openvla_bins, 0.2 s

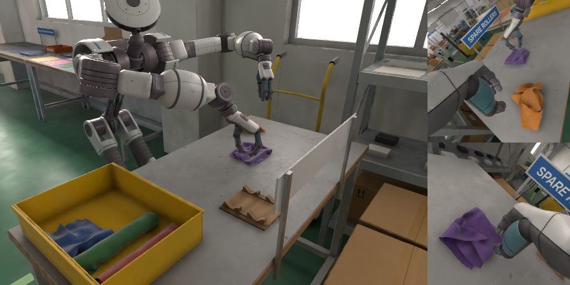R 135 30 1274, -1 91 42, 93 16 -32, 28, tips 21 34 153, 29 82 155, 6 82 155. L 248 -236 1560, -1 91 42, -20 -42 89, 30, tips 22 -33 153, 30 -83 154, 6 -83 154. Base. Camera 1465, 1 -91 -42

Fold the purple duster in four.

127 134 129 128 130 130 60 128 128 128 128 128 128 128 128 128 128 128 128 128 128 128 64 128 128 128 128 128 128 128 128 128 128 128 128
